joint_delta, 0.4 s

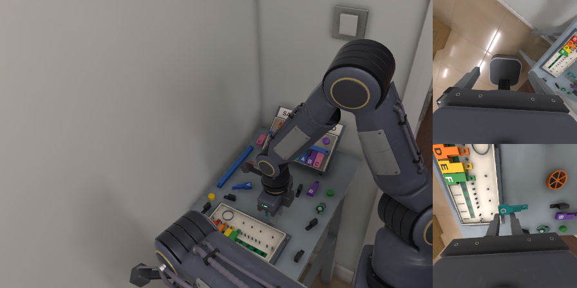R joints -25 28 -54 124 8 30 -4, 343 -320 63, 0 0 -100, -43 -90 0, 22. L joints -30 29 3 86 -19 77 38, 444 38 264, 0 0 -100, 0 -100 0, 110. Torso joints 501. Base. Camera 324 285 901, 18 -71 -68, -98 -13 -12

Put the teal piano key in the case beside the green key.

R442612563384562562615492 L500500500500500500500500 B500500500
